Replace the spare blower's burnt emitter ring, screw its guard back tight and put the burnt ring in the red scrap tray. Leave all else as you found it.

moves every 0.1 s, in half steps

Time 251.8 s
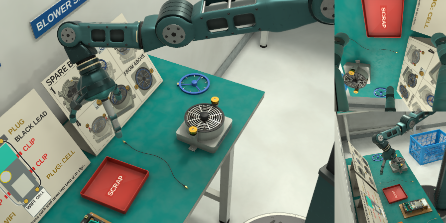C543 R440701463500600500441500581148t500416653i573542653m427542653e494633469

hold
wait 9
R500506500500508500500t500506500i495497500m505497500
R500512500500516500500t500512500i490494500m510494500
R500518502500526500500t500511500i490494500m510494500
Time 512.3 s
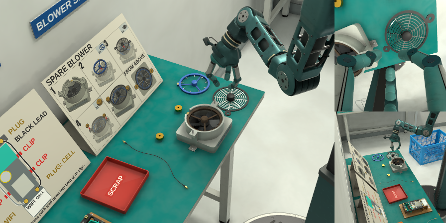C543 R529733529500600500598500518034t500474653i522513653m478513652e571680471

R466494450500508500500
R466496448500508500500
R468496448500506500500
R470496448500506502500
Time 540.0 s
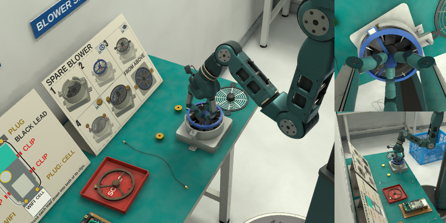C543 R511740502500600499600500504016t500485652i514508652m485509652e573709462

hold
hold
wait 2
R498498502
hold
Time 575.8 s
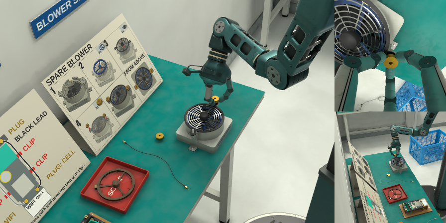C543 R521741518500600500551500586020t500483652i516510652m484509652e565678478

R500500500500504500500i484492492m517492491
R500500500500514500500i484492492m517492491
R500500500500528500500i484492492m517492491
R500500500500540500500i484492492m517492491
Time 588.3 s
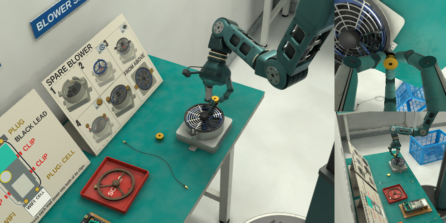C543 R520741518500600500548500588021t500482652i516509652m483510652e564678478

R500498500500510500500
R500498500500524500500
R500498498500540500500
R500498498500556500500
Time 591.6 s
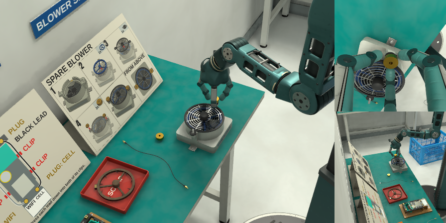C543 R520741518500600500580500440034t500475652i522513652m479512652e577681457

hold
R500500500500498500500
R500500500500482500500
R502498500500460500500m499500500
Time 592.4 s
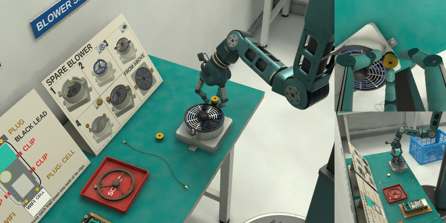C543 R521741518500600501600500506036t500474652i523513652m477513652e574681462

R500500502498406500500
R498500502498406500500
R498500502500408500500
R500500500500412500500
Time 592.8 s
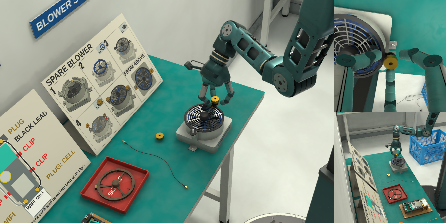C543 R520741518499600501574500568036t500474652i523513652m477513652e568680472

R500498500500426498500
R500498500498446498500
R500500500498472500500
hold
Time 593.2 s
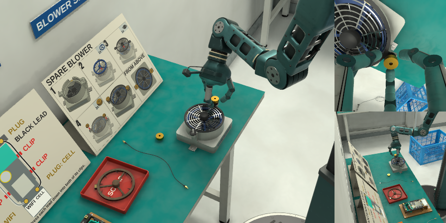C543 R520741518499600500547501588036t500474652i523513652m477513652e564678478

hold
R500500502500500498500
hold
R500500500
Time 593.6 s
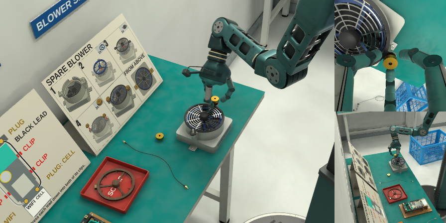C543 R520741518500600500547500588036t500474652i523513652m477513652e564678478

Rt500502500i498499500m502499500
Rt500505500i496498500m504498500
Ri496498500
Rt500505500i496498500m504498500
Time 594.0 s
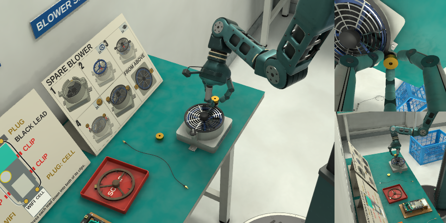C543 R521741518500600500547500588028t500479652i520511652m480511652e564678478

Rt500505500i496498500m504498500
Rt500504500i496498500m504498500
Rt500501500i499500500m501500500
Rt500505498i493496497m506497497
Rt500509495i487493493m512493493
Rt500513493i483490490m516491491
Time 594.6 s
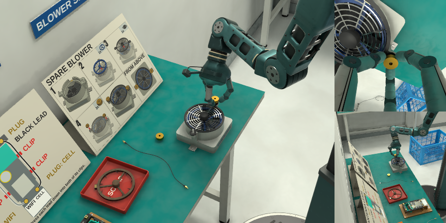C543 R521741518500600500547500588022t500482652i517510652m483510652e564678478

R500498500500502500500t500512494i484491491
R500498502500514500500
R502498502500528500500
R502498502502546500500
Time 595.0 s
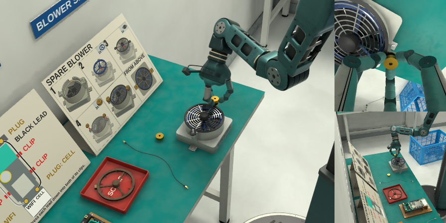C543 R520741518500600500559500580021t500483652i516509652m483510652e565679477

R502498502502560500500
R502498500500566502500
R502498500500568502500
R502498500500568500500
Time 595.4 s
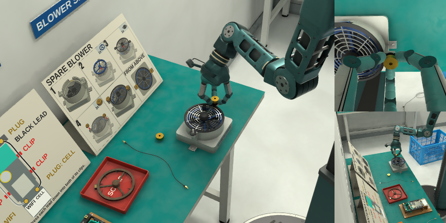C543 R520741518500600500590500544021t500483652i516509652m483510652e570680470

R502498500500566500500
R502498500502566500500
R502498500502568500500
R502498498502568500500
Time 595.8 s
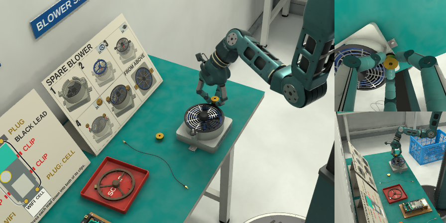C543 R520741518500600500600500496021t500483652i516509652m483510652e573681463

R502498498500568500500
R502498498500566500500
R502498498502564500500
R502498498502554500500
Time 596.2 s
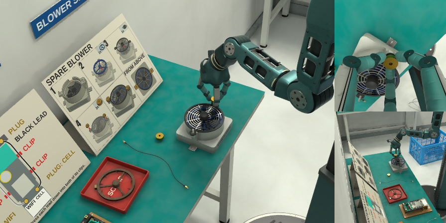C543 R520741519500600500588500452021t500483652i516510652m483510652e576681459

R502498498500540502500
R502498498500522502500
hold
hold
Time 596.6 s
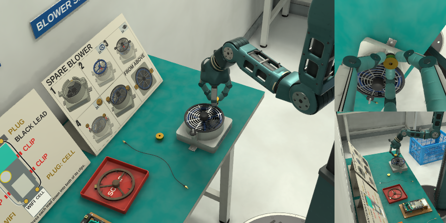C543 R520741519499600500580501440021t500482652i517510652m483510652e578681457

Rt500508496i488493494m511493494
Rt500503499i496498498m504498498
Rt500499500i501500500m499500500
Rt500499500m499501500
Rt500499500i501501500m498501500
Rt500499500i502501500m498501500
Rt500495499i504502499m496502500
Rt500494499i504502500
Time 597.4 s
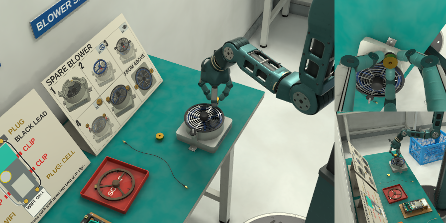C543 R521741518500600500580501440028t500478652i520511652m480511652e578681457

Rt500495500
Rm498501501
R500500500500498498500
R500500500500482498500
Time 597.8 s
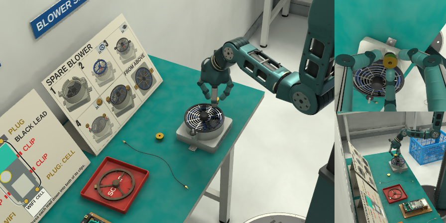C543 R521741518500600500580500440036t500473652i522513652m477513652e578681457

R500500500500460500500
R500498500500436500500
R500498500500418500500
R498500502500408500500
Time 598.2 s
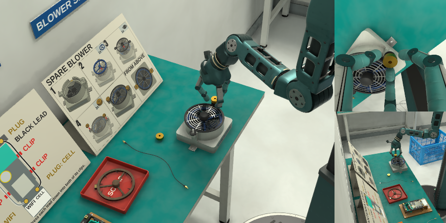C543 R521741518501600500598499479036t500473652i522513652m477513653e575681460

R498500502500406500500
R498500502498406500500
R500500502498406500500
R500500502498406500500
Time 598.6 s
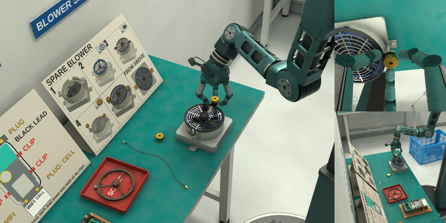C543 R521741518500600501588500547036t500473652i522513652m477513653e570680470

R500500502500410500500
R500498502500428500500
R500500500498448500500
R500500500498472498500
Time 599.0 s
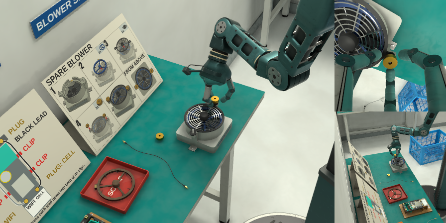C543 R521741518499600500551500586036t500473652i522513652m477513653e565678477

R500500500500490498500
hold
R500500500500500500500
Rt500502500i498499500m503498500
Rt500504500i496498500m505497500
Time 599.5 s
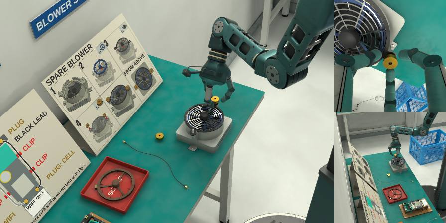C543 R521741518500600500547500588035t500474652i522513652m478513653e564678478

Rt500504500
Rt500504500i496498500m505497499
Rt500504500i496498500m505497499
Rt500504500i496498500m501500500
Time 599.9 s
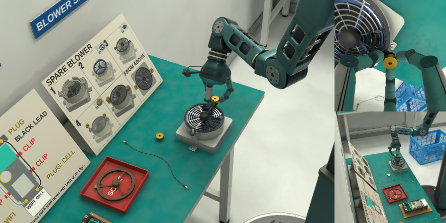C543 R521741518500600500547500588025t500479652i518510652m483510653e564678478

Rt500504500i496498500
Rt500502499i497498498m504497498
Rt500506497i491495495m511494495
Rt500508496i488493494m514492493
R500500500500502500500i489494494
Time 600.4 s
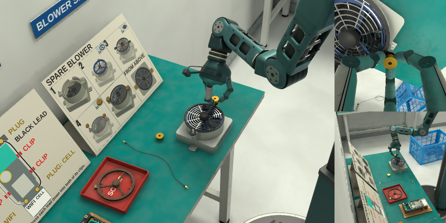C543 R521741519500600500547500588021t500481652i516509652m484509652e564678478

R500500500500514500500m512493494
R500498498500528500500
R500498500500546500500
R500500500500560500500
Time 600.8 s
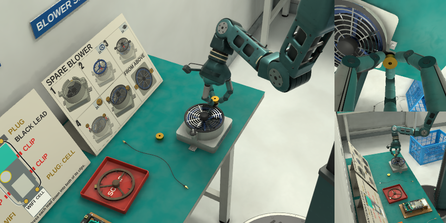C543 R521741519500600500568500573021t500481652i516509652m484509652e566679476

R500498498500566500500
R500498498502566502500
R500500498502566502500t500508496i488494494m513493493
R500500498500566500500t500509495i487493493m514492492
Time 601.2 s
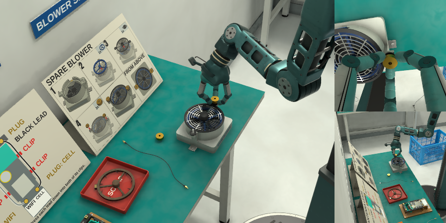C543 R521741518500600500595500532021t500481652i516509652m484509652e571681468

R500498498500566500500t500511495i485492492m516491491
R500498498502566500500i484491491
R500500498502566500500
R500500498500566500500m516491491
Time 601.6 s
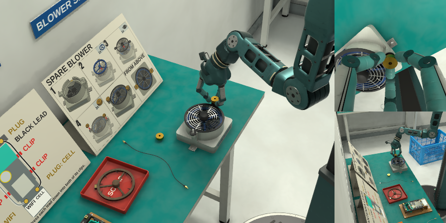C543 R521741518500600500599500490020t500482651i516509652m484509652e575681462

R500498498500566500500
R498498498502564500500
R498498498502552500500
R498498498502538500500
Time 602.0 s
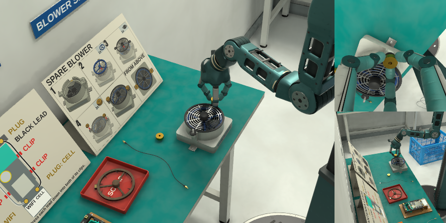C543 R521741518500600500583500445020t500482651i516509652m484509652e577681458

R498498500500520500500
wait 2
Rt500508496i488494494m512493494
Rt500503499i496498498m504498498
Rt500499500i501500500m499500500
Rt500499500
Rt500498500i501501500m499501500
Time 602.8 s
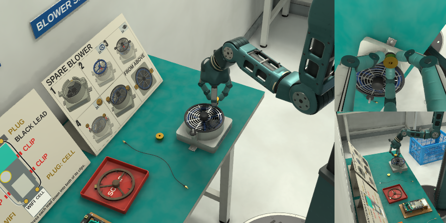C543 R520741518500600500580500440024t500480652i518510652m483510652e577681457

Rt500497500i501501500m498501500
Rt500495500i504502500m495503500
Ri504502499
Rt500497501i503502500
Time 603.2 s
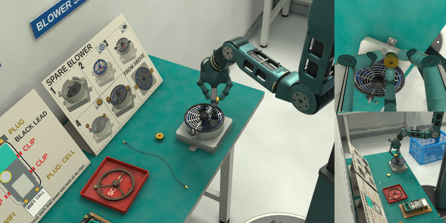C543 R520741518500600500580500440032t500476652i521512652m479512652e577681458

Rm498501500
R502500500500498500500
R502500498500482500500t500499500
R500500498500462500500
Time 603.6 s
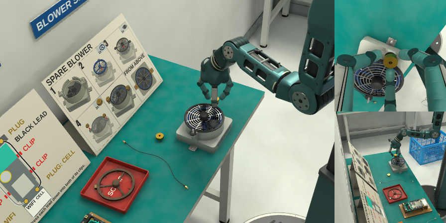C543 R521741518500600500583500445036t500474653i523513652m477513652e577681458

R500500500500436500500
R500500502500416500500
R500500502500408500500
R500500502500408500500
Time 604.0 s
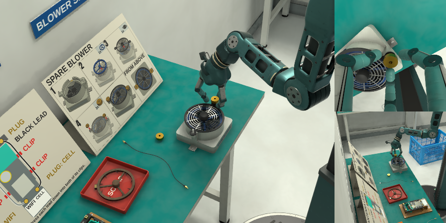C543 R521741518500600500600500497036t500473653i523513652m477513652e574681462

R500500502500406500500
R500500500500406500500
R500500502500408500500
R500500502498412500500
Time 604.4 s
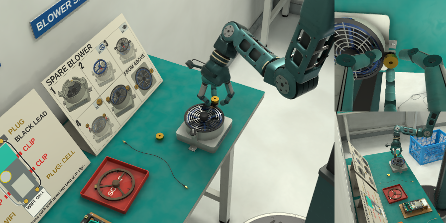C543 R521741518499600501579500561036t500473653i523513652m477513652e569680472

R498500500498426498500
R498500500498446498500
R500500500500472498500
R500500498500490500500
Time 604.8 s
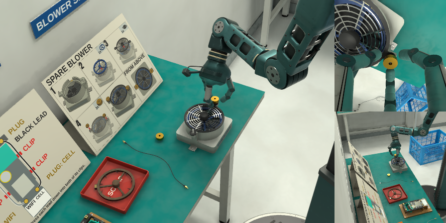C543 R520741518500600500548500588036t500473653i523513652m477513652e564678478

hold
hold
Rt500503500i498499500m502499500
R500500502t500505500i496498500m504498500
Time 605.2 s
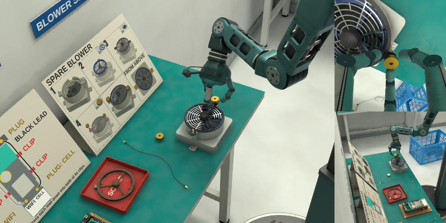C543 R520741518499600500547500588036t500473653i523513652m477513652e564678478

Rt500505500
Rt500505500i496498500m504498500
Rt500505500i496498500m504498500
Rt500505500i496498500m504498500
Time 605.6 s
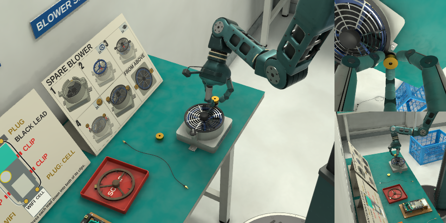C543 R520741518500600500547500588024t500481653i518510652m482511653e564678478

Rt500505500i496497500m501500500
Rt500503498i496498498m504498498
Rt500508496i490494495m511494495
Rt500512494i484491491m517490491
R500500500500502500500t500513494i484491491m517490491
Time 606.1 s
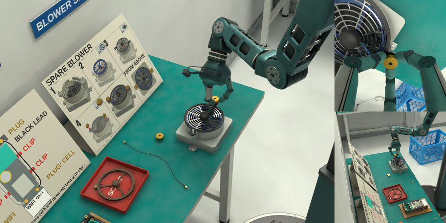C543 R520741518500600500547500588020t500483652i516509652m483510652e564678478

R500498500500514500500
R500498500500528500500m516491491
R500500500500546500500
R500500500500560500500
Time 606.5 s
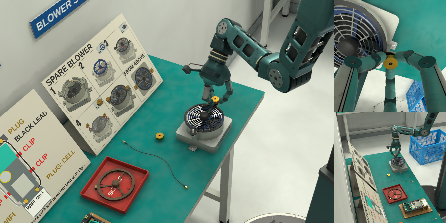C543 R520741518500600500568500573020t500483652i516509652m484510652e566679476

R502500500500566500500
R502500500500566500500
R500500500502566500500
R502500500502566500500
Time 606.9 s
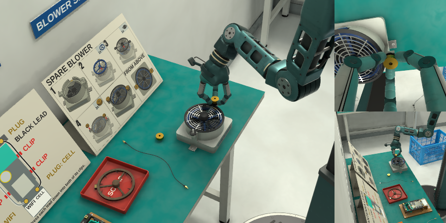C543 R520741518500600500595500532020t500483652i516509652m484509652e570681469

R502500500500566500500
R502500500500566500500
R502500498502566500500
R502498498502566500500
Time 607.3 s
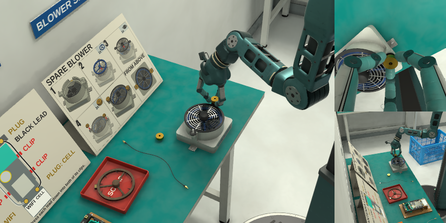C543 R520741518500600500599500484020t500483652i516509652m484509652e574681462

R502498498500566500500
R502500498500564500500
R500498498502552500500
R500498498502538500500
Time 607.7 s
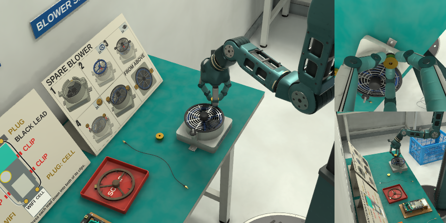C543 R520741519500600500583500445020t500483652i516509652m484509652e577681458

R500498498500520500500
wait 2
Rt500509496i488493494m512493494
Rt500503498i496498498m504498498
Rt500499500i501500500m499500500
Rt500499500m499501500
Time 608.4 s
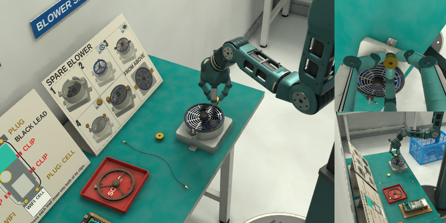C543 R520741518500600500580500440023t500481653i518510653m483510652e577681457

Rt500499500i501501500m498501500
Rt500498500i501501500m498501500
Rt500494500i504503500m495503500
Rt500493500i505503500
Ri504502500
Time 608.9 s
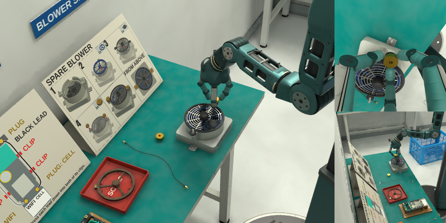C543 R520741518500600500580500440033t500475653i521512653m478512652e577681457

Rt500498500
R502500500500498500500
R502500500500482500500
R500500500500460500500
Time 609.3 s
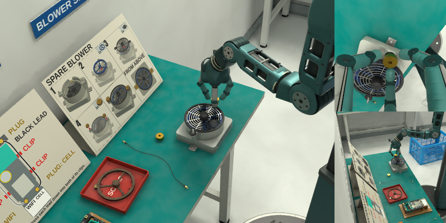C543 R521741518500600500583500445037t500473653i523513653m477513652e577681457

R500500500500436500500
R500500500500418500500
R500502502500408500500
R498500504500406500500
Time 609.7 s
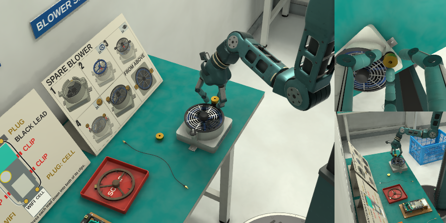C543 R521741518500600501600500497037t500473653i523513653m477513652e574681462

R500500502500408500500
R500500500500408500500
R500500500498406500500
R498498500498410498500
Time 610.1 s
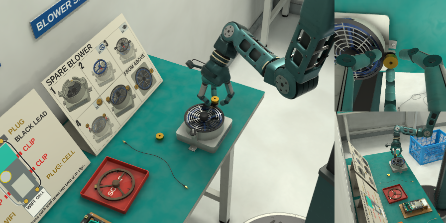C543 R521741518499600501579500561037t500473653i523513653m477513652e569680472

R500498502500426498500
R500500502500446500500
R500500500498472500500
hold
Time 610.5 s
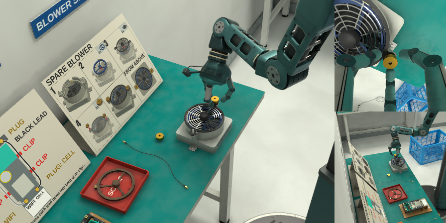C543 R521741518499600500548500588037t500473653i523513653m477513652e564678478

hold
Rt500504500i497498500m502499500
Rt500506500i495497500m504498500
Rt500506500i495497500m504498500
